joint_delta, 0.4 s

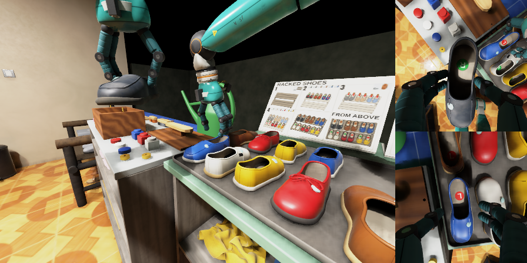R joints 127 30 -105 60 -75 77 19, 634 -54 92, 11 -17 -98, -82 -57 0, 64, tips 0 -41 145, 12 40 146, -12 40 146. L joints 111 61 -56 108 -90 102 -18, 513 132 231, 22 0 -98, 1 -100 0, 47, tips 0 33 145, 12 -30 146, -12 -32 147. Torso joints 389. Base. Head 0 15. Camera 190 0 202, 97 0 -26, 0 -100 0

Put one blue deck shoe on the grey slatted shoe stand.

R493497499498495492497501t500500500i500500500m500500500 L500500500499501500499485t500475492i500520495m500522493
